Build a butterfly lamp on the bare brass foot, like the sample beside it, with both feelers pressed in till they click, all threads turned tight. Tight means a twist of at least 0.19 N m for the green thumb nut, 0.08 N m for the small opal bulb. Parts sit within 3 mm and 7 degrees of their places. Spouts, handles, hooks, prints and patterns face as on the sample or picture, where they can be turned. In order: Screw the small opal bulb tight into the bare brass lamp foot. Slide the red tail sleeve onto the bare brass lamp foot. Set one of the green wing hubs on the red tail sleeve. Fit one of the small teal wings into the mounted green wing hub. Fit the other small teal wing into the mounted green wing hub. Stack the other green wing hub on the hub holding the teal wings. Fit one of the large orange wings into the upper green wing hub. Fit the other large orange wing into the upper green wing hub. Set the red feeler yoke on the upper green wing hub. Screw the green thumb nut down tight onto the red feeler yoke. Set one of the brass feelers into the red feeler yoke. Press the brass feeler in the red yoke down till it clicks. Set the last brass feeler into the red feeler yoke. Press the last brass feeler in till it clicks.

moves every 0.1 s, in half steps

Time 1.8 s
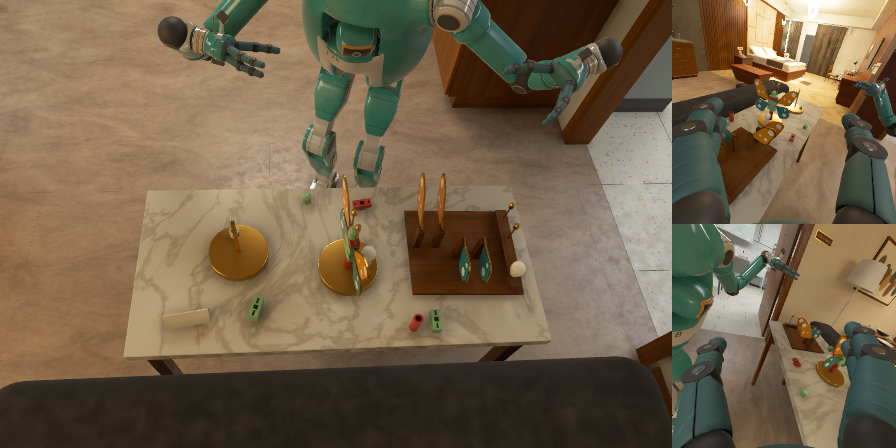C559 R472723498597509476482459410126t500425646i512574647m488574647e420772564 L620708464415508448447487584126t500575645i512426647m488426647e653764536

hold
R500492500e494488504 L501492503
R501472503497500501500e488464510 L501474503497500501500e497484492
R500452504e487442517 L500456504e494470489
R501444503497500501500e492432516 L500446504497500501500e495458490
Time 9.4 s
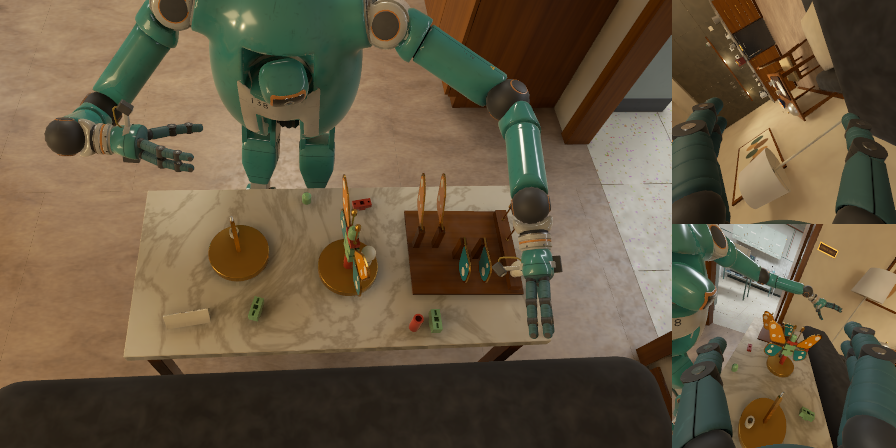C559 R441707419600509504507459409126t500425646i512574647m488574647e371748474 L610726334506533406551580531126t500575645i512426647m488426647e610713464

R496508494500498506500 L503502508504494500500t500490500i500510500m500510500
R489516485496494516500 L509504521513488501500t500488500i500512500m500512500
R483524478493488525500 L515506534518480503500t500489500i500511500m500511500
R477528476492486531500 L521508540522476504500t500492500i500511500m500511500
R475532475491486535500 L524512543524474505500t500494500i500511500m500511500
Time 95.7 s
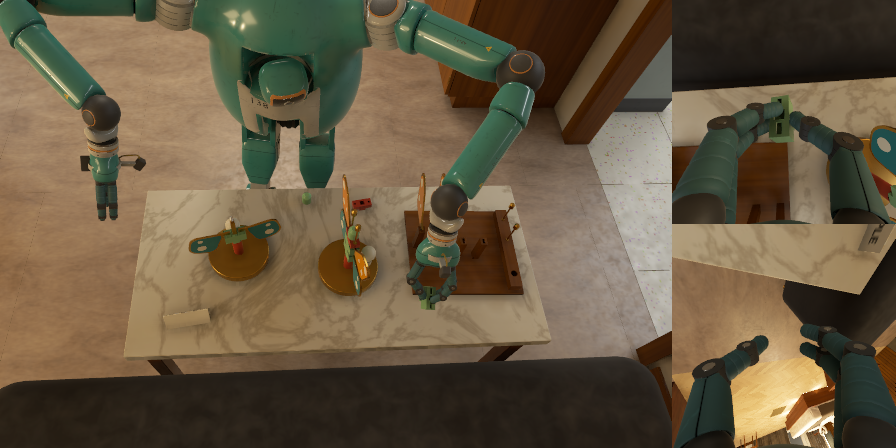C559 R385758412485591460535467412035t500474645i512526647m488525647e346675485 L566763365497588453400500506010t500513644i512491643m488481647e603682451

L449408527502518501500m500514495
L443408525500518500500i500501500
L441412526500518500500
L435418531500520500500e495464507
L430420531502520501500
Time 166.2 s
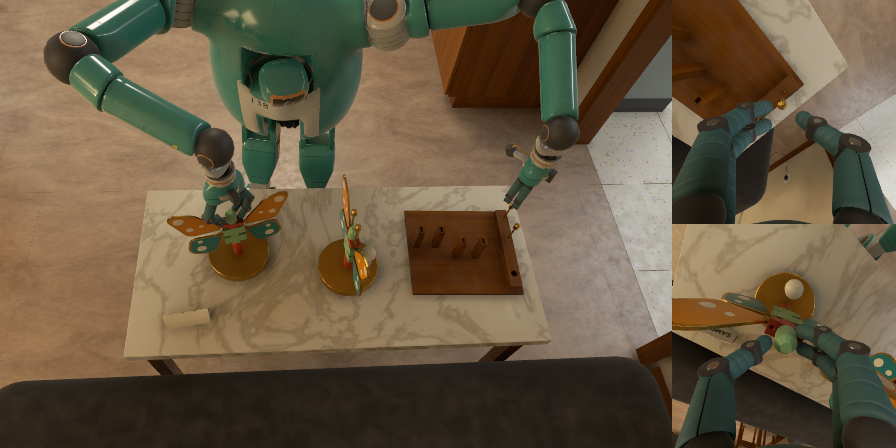C559 R455748403500600499567500574026t500478645i512521646m488521647e391671436 L627759430500600500568500574025t500522645i512479646m488479647e617669497

R501500498500390500500
R501500498500388500500e499510497
R502500501500388500500
R504498501497396501500t500504500i500496500m500496500
R502500501497432501500i500495500m500495500
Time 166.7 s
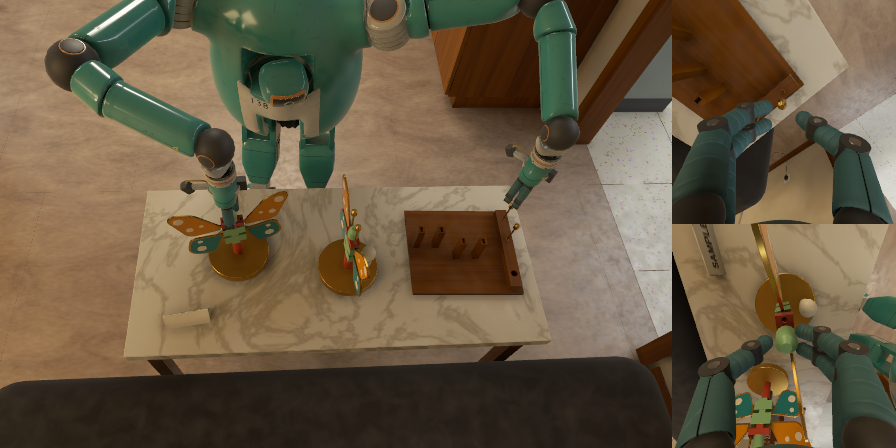C559 R456748403500600499477501597022t500480645i512519646m488520647e390674436 L627759430500600500568500574025t500522645i512479646m488479647e617669497

R500502500500478500500t500504500m500495500
R500502500501538498500t500504500i500501500m500495500e502490501
R498500499500586500500t500503499i500498499m500498499
R498500499500608500500t500507497i500494498m500495498
R498500499500612500500t500508496i500492497m500494497e503486503
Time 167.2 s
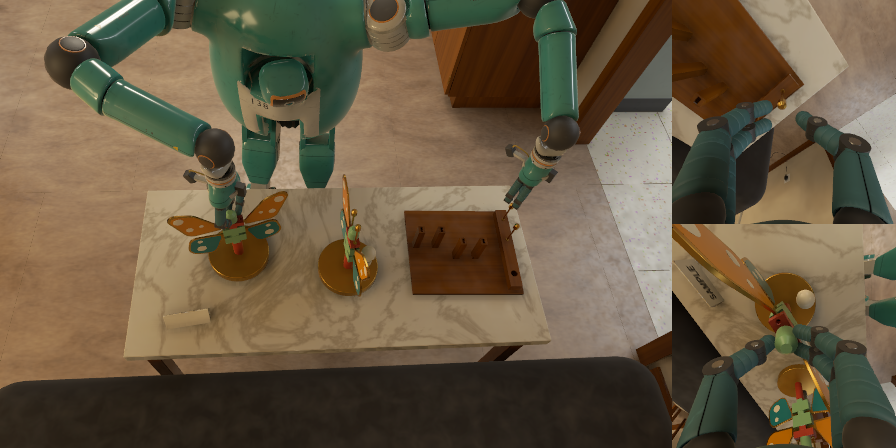C559 R456748403500600499523501597017t500483645i512518646m488517647e391673436 L627759430500600500568500574025t500522645i512479646m488479647e617669497

R498498499501612498500t500505498i500494498m500495498
R499498502501612498500t500506498i500494498m500494498
R499498502501612498500t500507498e503484503
R500498500502612501500
R500498500502612501500i500494498
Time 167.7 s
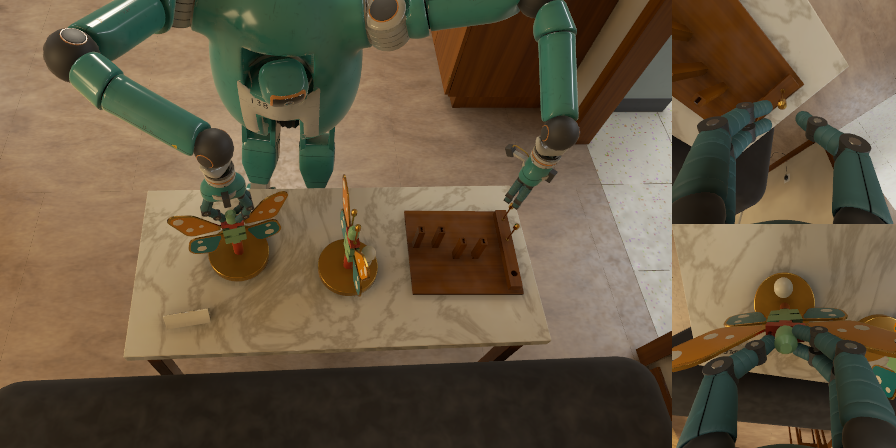C559 R455748403500600500598500520016t500483645i512517646m488516646e391669437 L627759430500600500568500574025t500522645i512479646m488479647e617669497

R501498503500612500500t500508497e505482504
R501498503501610498500
R502498501501610498500i500493498e507482505
R502498501501612498500t500509497
R504498501500612500500m500494498
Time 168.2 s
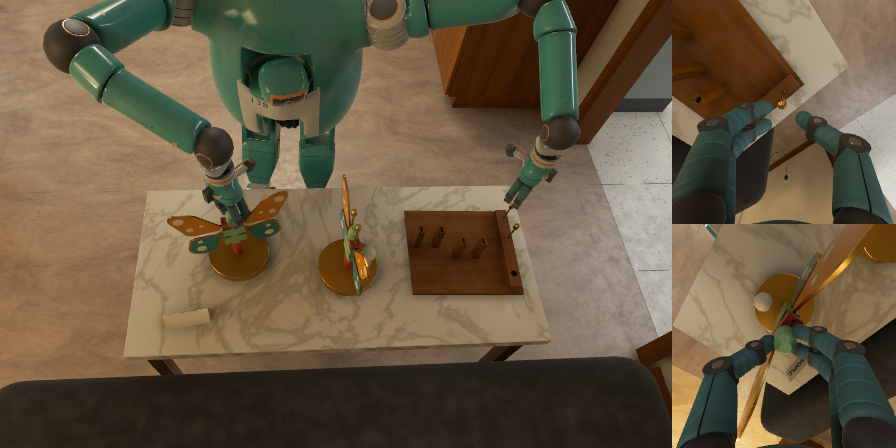C559 R455748404500600499568499426016t500483645i512516646m488516646e393665438 L627759430500600500568500574025t500522645i512479646m488479647e617669497

R504498501500612500500t500510496i500493498e513480501
R504498500501612498500
R504498500501612498500m500494498e514478503
R504498500501610498500
R505498498500610500500
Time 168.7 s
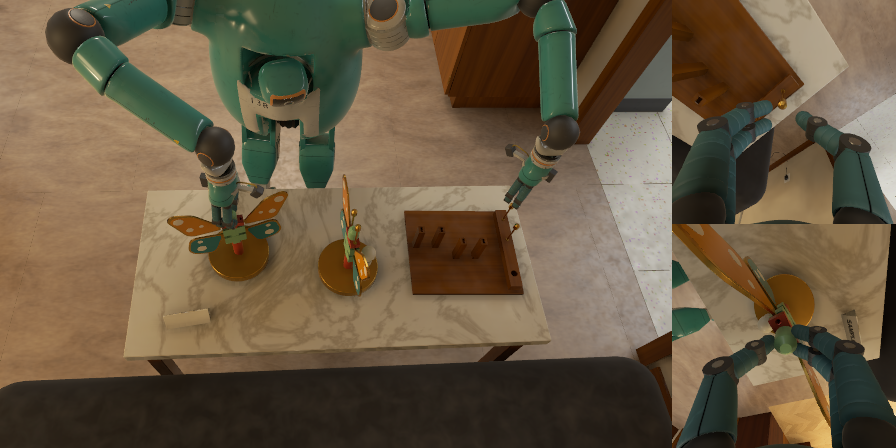C559 R456748404500600499472499404016t500483645i512516646m488516646e396660438 L627759430500600500568500574025t500522645i512479646m488479647e617669497

R505498498501612498500e518478503
R505498498501612498500
R505498498501612498500
R506498496501610498500e521478506
R504498495501604498500t500508497i500495498m500495498
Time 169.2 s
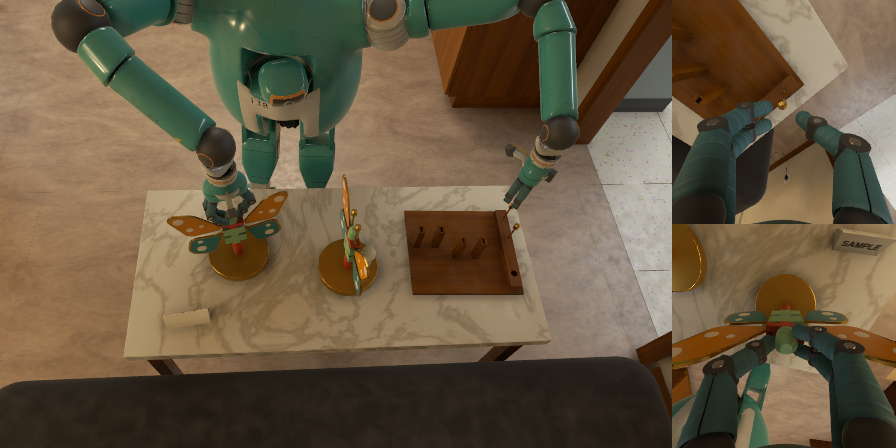C559 R456748404500600500404500473016t500483645i512516647m488517646e400654439 L627759430500600500568501574025t500522645i512479646m488479647e617669497

R503498497500568500500t500502499i500498499m500498499
R503500499500522500500t500499500i500501500m500499500
R503500499500462500500t500497500i500502500m500501500
R500500500500414500500t500496500i500503500m500502500e485516494
R498500499500392500500
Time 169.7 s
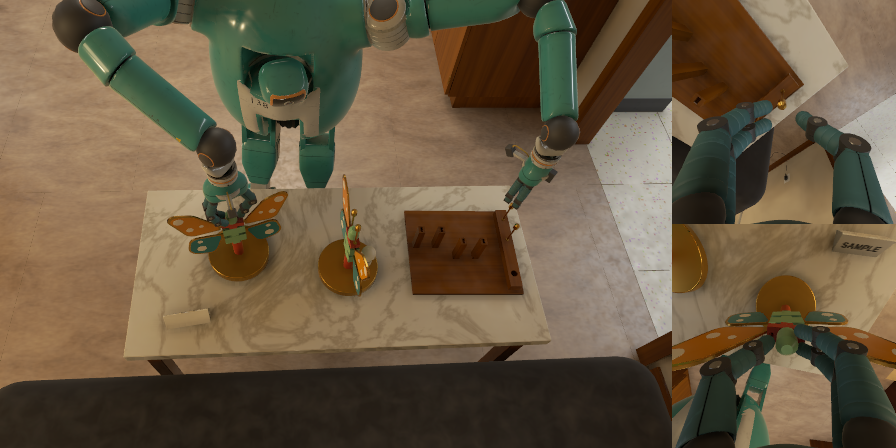C559 R456748403500600500411500455022t500480645i512520647m488520647e401654439 L627759430500600500568500574025t500522645i512479646m488479647e617669497

R499500502499388502500
R497498501497388501500m500500499e484520498
R497502503500388500500
R497502501500388500500t500499500e486518497
R496504500499388502500m500501501
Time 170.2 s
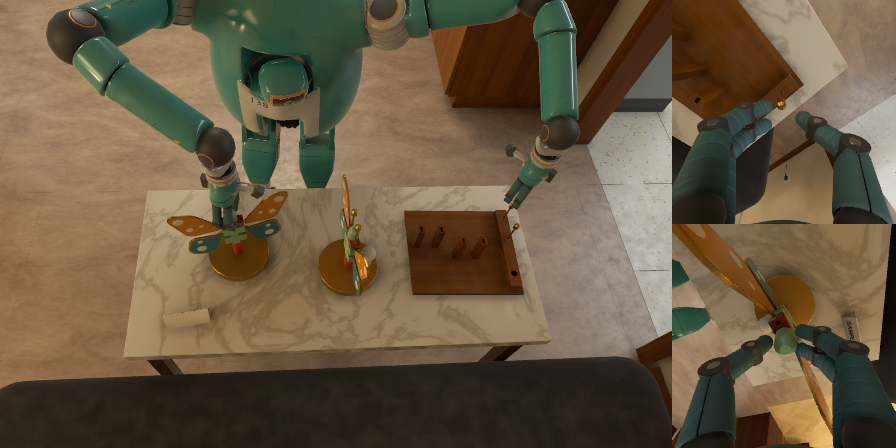C559 R456748404500600500493500400024t500479645i512521647m488520646e396660438 L627759430500600500568500574025t500522645i512479646m488479647e617669497

R498498499499388502500
R498498499499390502500e490516498
R497500501500390500500
R498500499500388500500e490514498
R498502499500388500500
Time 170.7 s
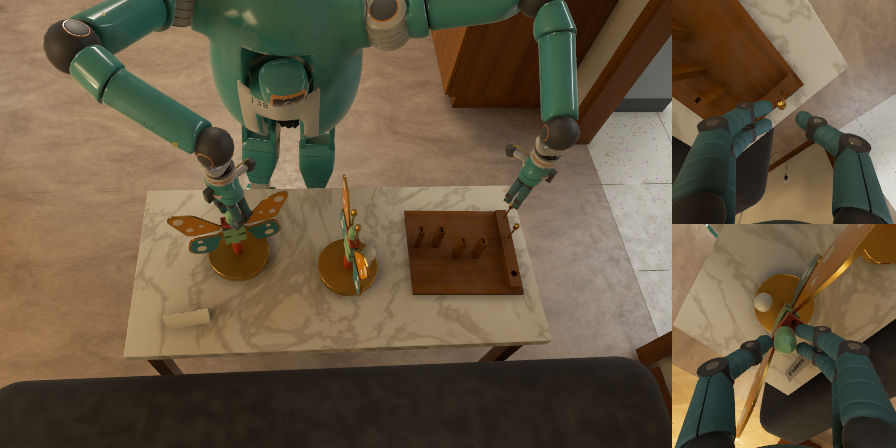C559 R455748404500600500582500443025t500478645i512521647m488521647e393665437 L627759430500600500568500574025t500522645i512479646m488479647e617669497

R499500497498388499500
R499498497498388499500e494514498
R499500497499390502500
R501500498499390502500
R503502499500388500500e496512499
